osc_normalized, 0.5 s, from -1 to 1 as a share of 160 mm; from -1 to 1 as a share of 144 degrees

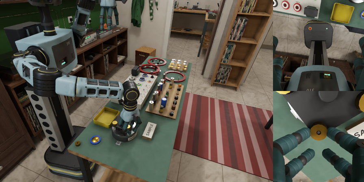R 585 -293 103, 0 0 -100, 68 73 0, 20, tips 18 -18 131, 19 18 131, -19 13 130, -19 -14 130. L 412 0 510, 0 0 -100, 0 -100 0, 112, tips 19 66 131, 19 -66 131, -19 -66 131, -19 66 131. Base. Camera 702 -811 680, -14 82 -56, 98 19 3

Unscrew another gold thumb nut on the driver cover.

[0.026, 0.047, 0.000, -0.003, 0.001, 0.172, 0.96, 0.000, 0.048, -0.020, 0.000, -0.072, -0.044, 0.000, -0.062, -0.035, 0.000, 0.067, -0.036, 0.000, 0.000, 0.000, 0.000, 0.000, 0.000, -1.00, 0.000, 0.000, 0.000, 0.000, 0.000, 0.000, 0.000, 0.000, 0.000, 0.000, 0.000, 0.000, 0.000, 0.000, 0.000]
